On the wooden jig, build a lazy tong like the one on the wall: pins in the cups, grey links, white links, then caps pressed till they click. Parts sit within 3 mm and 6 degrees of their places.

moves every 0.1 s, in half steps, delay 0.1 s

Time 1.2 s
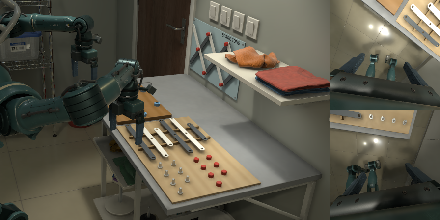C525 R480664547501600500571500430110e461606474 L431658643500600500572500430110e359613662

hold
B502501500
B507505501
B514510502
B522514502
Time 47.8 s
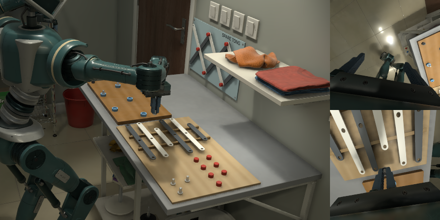C525 R501700672500600499409500458008e494634595 L358658778500600500597500474110e290631765

R458500595
R457500592e520472602
R455498590
R454498586
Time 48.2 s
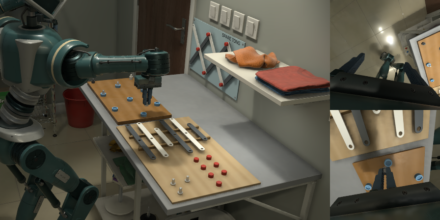C525 R491700693500600500409500458008e501627618 L358658779500600500597500474110e290631765

R451500583500498500500e491456605
R450502587e465404625
R454498588e446398629
R456500586500502498500e442434618
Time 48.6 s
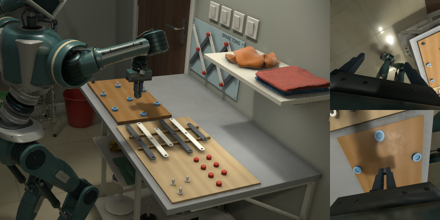C525 R480700712500600500409500458008e498616642 L358658779500600500597500474110e290631765

R455508582e449472601
R467516560e462492571
R482524533e479504542
R493518513e491506518
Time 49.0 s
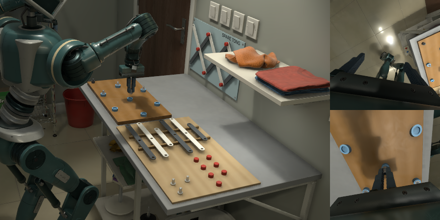C525 R472702727501600500409501458008e486607665 L358658779500600500597500474110e290631765

hold
R500500500
hold
hold
R502512500
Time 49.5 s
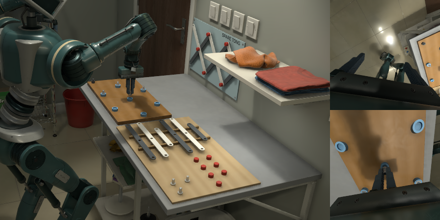C525 R471704728501600500409500458008e485608667 L358658779500600500597500474110e290631765

R501524502502500500500e497506512
R500528502e494504515
R500522500
R500512500
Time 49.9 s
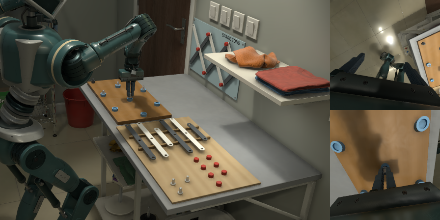C525 R471708729500600501409501458008e485609669 L358658779500600500597500474110e290631765

hold
hold
R500502500500500500511
hold
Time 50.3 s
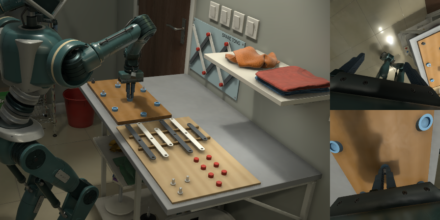C525 R471710729500600501409501458008e485610670 L358658778500600500597500474110e290631765

hold
hold
hold
hold
R503474495500500500505
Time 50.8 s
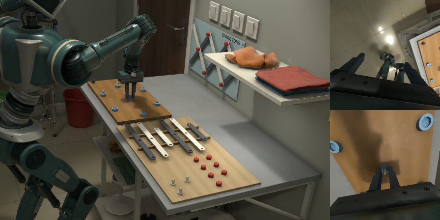C525 R471710729500600501409501458019e485610670 L358658779500600500597500474110e290631765

R510452484
R528456453
R543474424
R551490411e546512398
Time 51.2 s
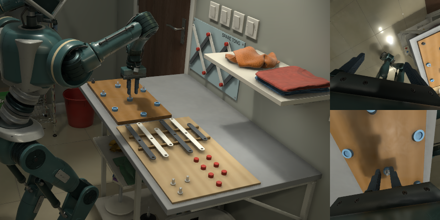C525 R476702722501600501409501458024e487605662 L358658779500600500597500474110e290631765

R553498410e553542385
R551500408e544552379
R551500408e532560376
R549500409498498500500e520566375
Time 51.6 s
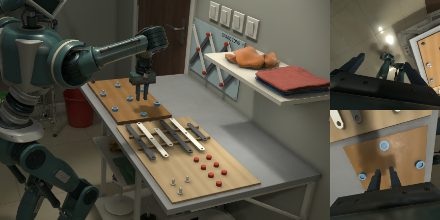C525 R488701701501600501409501458024e497611637 L358658779500600500597500474110e290631765

R548502407e506568376
R545502408e492568381
R544500406e479558392
R542500403
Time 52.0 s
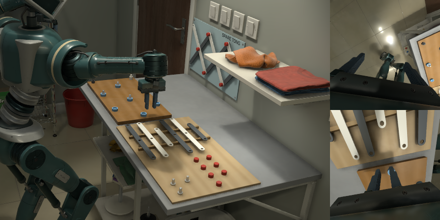C525 R499701680501600501409501457024e499627610 L358658779500600500597500474110e290631765

R540500405
R538500404500500500500
R536500404
R534500401
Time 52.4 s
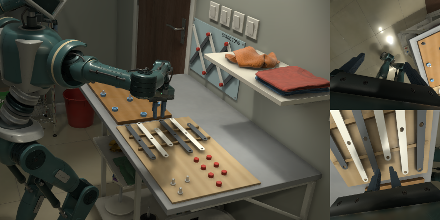C525 R508701658501600501409501458024e490637588 L358658779500600500597500474110e290631765

R530500402
R526500401
R525500397e436544449
R523500397e438542458
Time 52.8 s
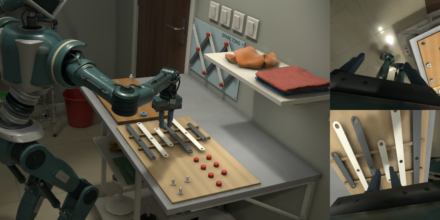C525 R514701636500600500409500458024e477646573 L358658779500600500597500474110e290631765

R519502398e441534465
R515500397e442528469
R511500396e445522474
R507500395e446516476
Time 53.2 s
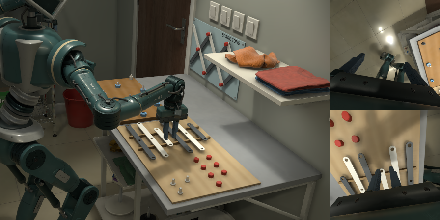C525 R518701612500600500409500458024e463655564 L358658779500600500597500474110e290631765

R507500397e449512479
R507500395e460510486
R508500393
R505500396
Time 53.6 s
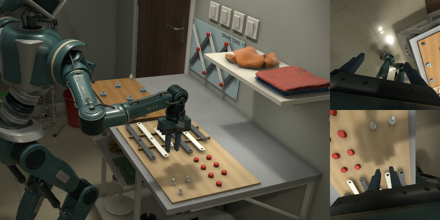C525 R520701589500600500409500458024e452658560 L358658779500600500597500474110e290631765

R504502398
R506508399
R506516409
R505524437e494506501
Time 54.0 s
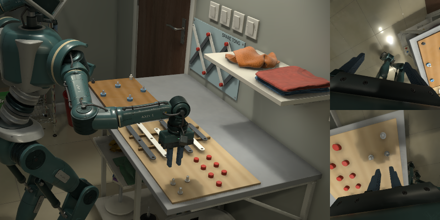C525 R521702566500600500409500458024e447657557 L358658778500600500597500474110e290631765

R503530470
R502520492
R500506500
R500500502499500498500
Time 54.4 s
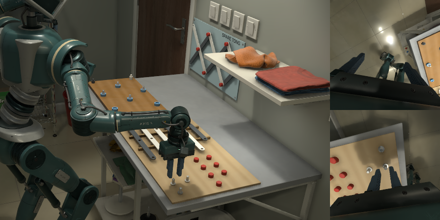C525 R521707560500600500409500458024e446658558 L358658778500600500597500474110e290631765

hold
hold
hold
R500514500
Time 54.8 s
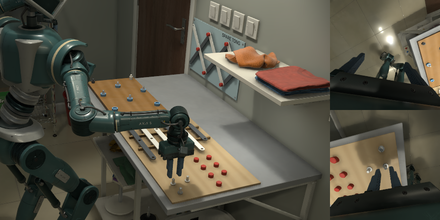C525 R521707560501600499409500458024e446658557 L358658778500600500597500474110e290631765

R498528500
R498532500500502502500
R498526500
R500514502
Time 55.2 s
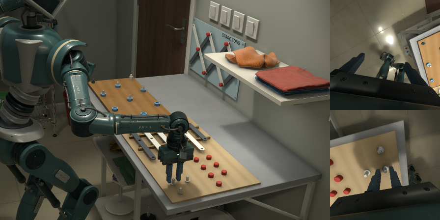C525 R521713560500600499409499458024e446659558 L358658778500600500597500474110e290631765

hold
R500500500
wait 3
R500500500500500500476
hold
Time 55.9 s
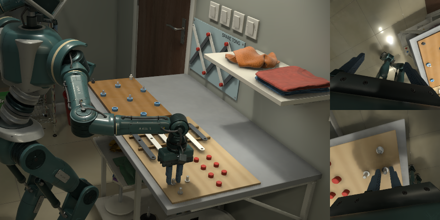C525 R521714560500600499409500459024e446659558 L358658779500600500597500474110e290631765

hold
hold
hold
hold
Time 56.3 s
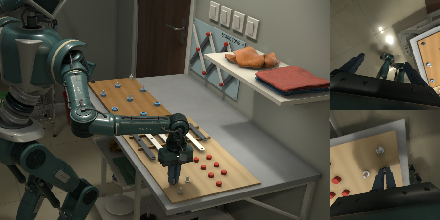C525 R521714560500600499409500459008e446659558 L358658778500600500597500474110e290631765

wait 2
R500472502
R500446508
R498438534e502492499
R493442564e503484497
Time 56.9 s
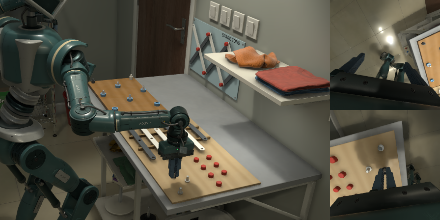C525 R521706561500600499409500459008e446657557 L358658778500600500597500474110e290631765

R491462588e507474496
R490486599e512488501
R490498600502500500500
R489500602
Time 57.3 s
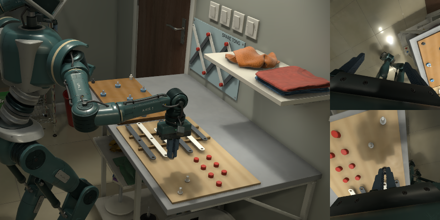C525 R519699581500600499409500459008e447654557 L358658779500600500597500474110e290631765

R489500602
R489500604
R489502604e545494517
R489500602e552494523
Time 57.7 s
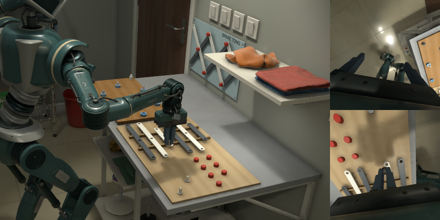C525 R516699604501600499409500459008e455653559 L358658778500600500597500474110e290631765

R491498603e559488529
R489500602
R489500602
R490500600
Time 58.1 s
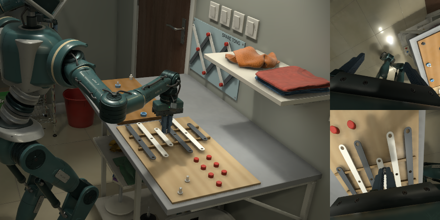C525 R514699627501600499409500459008e468650566 L358658778500600500597500474110e290631765

R491500603
R489500602
R490500600
R491500603
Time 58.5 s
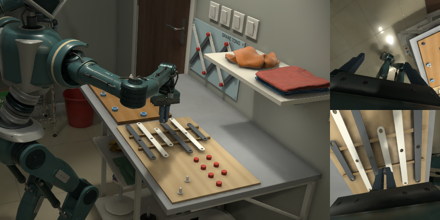C525 R511699651501600499409500458008e483642578 L358658778500600500597500474110e290631765

R492500601502500500500
R489500602
R492498601e541468594
R492500601e533468599
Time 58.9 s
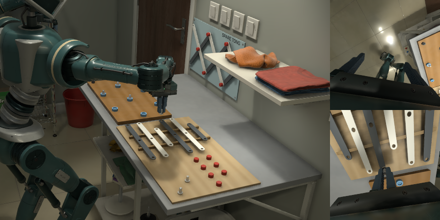C525 R509700674500600500409500458008e495634598 L358658778500600500597500474110e290631765

R492500601e525474599
R492500601
R491498603
R492500601
